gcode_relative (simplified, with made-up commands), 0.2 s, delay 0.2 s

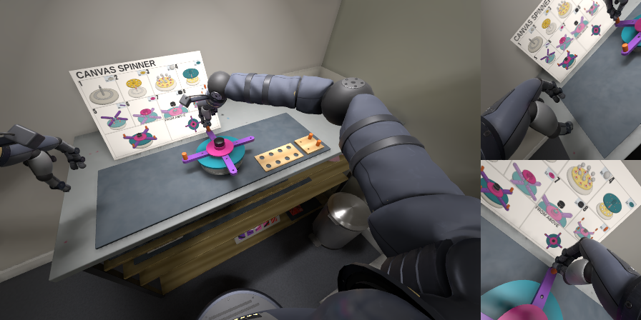R 702 -88 945, 3 1 -100, 97 24 3, 0, tips 17 53 120, 25 53 125, 6 48 122, -10 42 57, -22 42 51. L 485 261 1036, 0 0 -100, -99 12 -1, 49, tips 15 -15 125, 24 -79 125, 7 -79 126, -10 -41 66, -21 -39 59. Base. Camera 120 -25 1361, 64 -22 -73, -32 -95 0

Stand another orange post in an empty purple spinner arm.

T1 G91 G1 X-0.1 Y0.1 Z-5.9
T2 G91 G1 X0.0 Y0.0 Z0.0 A0.0 B0.0 C0.0 S49.4
